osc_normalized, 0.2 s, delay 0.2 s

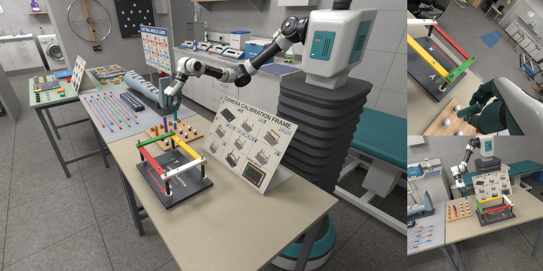R 549 -432 1010, 3 1 -100, 99 16 3, 9, tips 16 36 124, 22 62 123, 4 58 121, -10 40 66, -21 39 59. Base. Camera 1019 501 1466, -48 -71 -52, -81 58 -4

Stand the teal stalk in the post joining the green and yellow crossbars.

[0.108, 0.124, 0.073, 0.002, 0.000, 0.219, 1.00, 0.000, 0.000, 0.000, 0.000, 0.000, 0.000, 0.000, 0.000, 0.000, 0.000, 0.000, 0.000, 0.000, 0.000, 0.000, 0.000, 0.000, 0.000]
